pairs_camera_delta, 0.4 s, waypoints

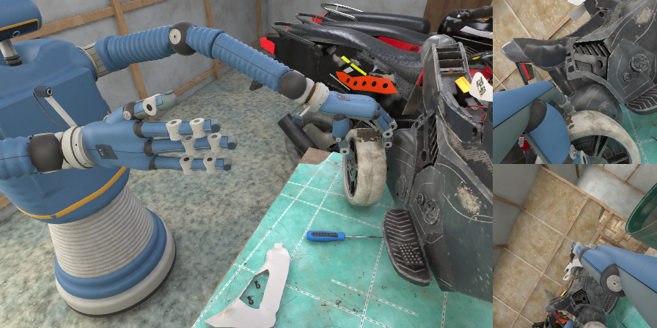R -115 -120 629, 78 -47 41, 60 38 -70, 41, tips 92 165 118, 47 229 154, 8 236 173, -30 231 156. L 384 -50 952, 46 74 49, -87 27 41, 74, tips 27 -16 198, 37 -117 199, 7 -115 199, -22 -114 194. Camera 783, -8 -79 -60

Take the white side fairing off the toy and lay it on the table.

R: position x=+0 y=+0 z=+0 grip=-1 index index_x=+0 index_y=+0 index_z=+0 middle middle_x=+0 middle_y=+2 middle_z=-3 ring ring_x=-1 ring_y=+0 ring_z=+0 | L: position x=+10 y=-3 z=-1 rotation rx=-0.7 ry=+1.2 rz=-1.9 grip=-15 thumb thumb_x=+5 thumb_y=-38 thumb_z=-5 index index_x=-1 index_y=+19 index_z=-4 middle middle_x=+0 middle_y=+7 middle_z=-2 ring ring_x=+0 ring_y=+2 ring_z=+0
